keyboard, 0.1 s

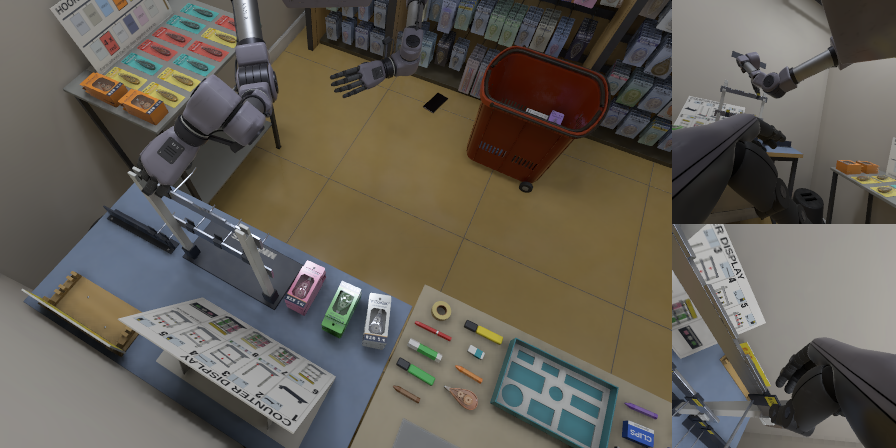R -359 690 476, -53 83 17, -43 -9 -90, 23, tips 15 28 124, 22 65 125, 5 66 125, -11 40 66, -27 38 59. L 12 930 1055, -88 46 14, 38 50 78, 96, tips 15 12 123, 26 -105 124, 5 -106 125, -16 -106 122, -40 -102 103. Base. Camera 1072, -1 88 48, 100 1 0

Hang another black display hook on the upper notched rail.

R> d4 r3 w8 x1
